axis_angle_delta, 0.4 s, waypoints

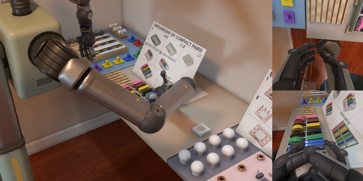R 577 -54 80, 9 84 -54, 100 -8 5, 51, tips 0 -43 141, 23 -44 48, 0 25 150, -23 -45 45. L 405 292 167, 0 0 -100, 1 -100 0, 10, tips 0 15 145, 23 -13 147, 0 -13 147, -23 -13 146. Base. Camera -232 -1212 1020, 43 72 -55, 85 -53 -3

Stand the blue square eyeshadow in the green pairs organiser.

right position: 0.2 0.1 -1.3; rotation: 0.02 1.00 0.00 2.5; gripper: 3.6; thumb: 0.0 0.7 -0.1; index: 0.0 0.0 -0.1; middle: 0.0 -1.1 -0.3; ring: 0.0 0.1 -0.2
left position: 0.0 -0.1 0.0; rotation: 0.47 -0.12 0.87 0.2; gripper: 0.9; thumb: 0.0 -0.1 0.0; index: 0.0 0.1 -0.1; middle: 0.0 0.1 -0.1; ring: 0.0 0.0 0.0
base: 0.0 0.0 0.0
